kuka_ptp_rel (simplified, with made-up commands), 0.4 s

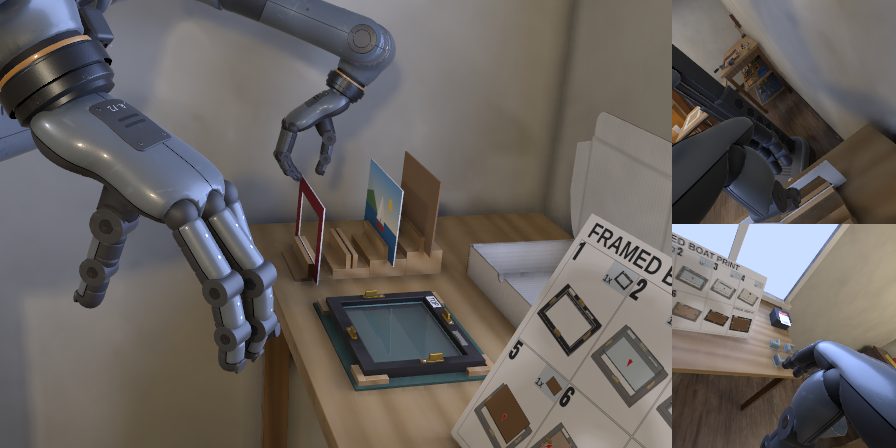R joints 38 92 -22 113 -100 70 -145, 528 -274 341, 0 0 -100, 100 0 0, 96, tips 17 -13 122, 29 106 123, 6 107 125, -18 107 121. L joints -39 92 21 97 111 -103 -150, 267 581 160, 5 2 -100, 82 57 6, 27, tips 17 -25 123, 25 -69 124, 6 -68 124, -15 -69 121. Torso joints 748. Base. Camera 789 -700 587, -32 88 -35, 93 36 5

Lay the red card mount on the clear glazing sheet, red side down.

R: PTP_REL {A1 -0.09, A2 0.08, A3 0.04, A4 0.01, A5 0.06, A6 -0.08, A7 -0.03}
L: PTP_REL {A1 4.87, A2 -0.05, A3 -7.69, A4 -1.00, A5 -0.92, A6 2.85, A7 -0.80}
L: GRIP(14.2)
L: SET_thumb({thumb_x 0.1, thumb_y -3.6, thumb_z 0.0})
L: SET_index({index_x -0.3, index_y 5.2, index_z 0.0})
L: SET_middle({middle_x 0.0, middle_y 6.2, middle_z 0.0})
L: SET_ring({ring_x 0.3, ring_y 6.9, ring_z 0.0})
